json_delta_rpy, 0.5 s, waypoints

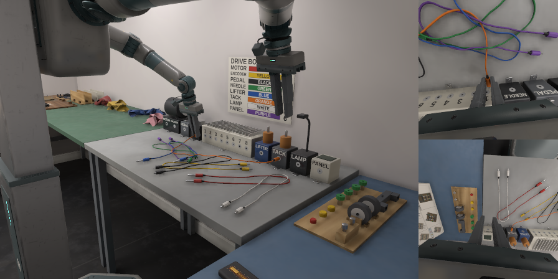R 449 -501 294, 24 -1 -97, 9 100 1, 23. L 663 151 54, 23 1 -97, -3 100 0, 13. Base. Camera -279 -995 460, 64 71 -28, 74 -67 0

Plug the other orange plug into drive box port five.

{"right": {"position": {"x": 0.3, "y": -0.5, "z": -0.3}}, "left": {"position": {"x": -16.6, "y": -134.9, "z": 37.0}, "rotation": {"roll": 0.2, "pitch": -0.5, "yaw": -1.9}, "grip": 0.00}}
